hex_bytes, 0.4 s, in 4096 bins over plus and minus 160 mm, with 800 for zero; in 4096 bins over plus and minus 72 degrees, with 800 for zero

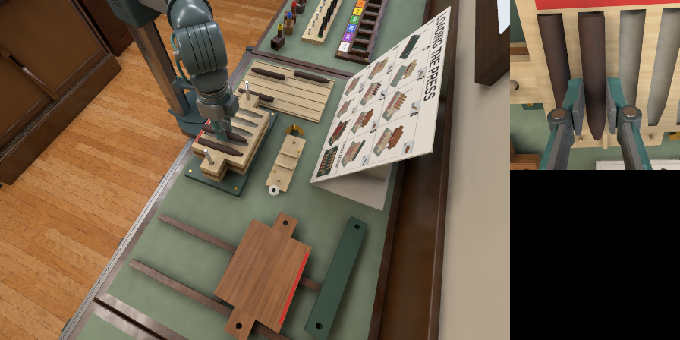R -99 471 351, 0 100 1, 39 0 92, 18. Base. Camera 580, -4 89 45, 100 4 0

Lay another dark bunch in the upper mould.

7FC7FD861805805800D45800800800
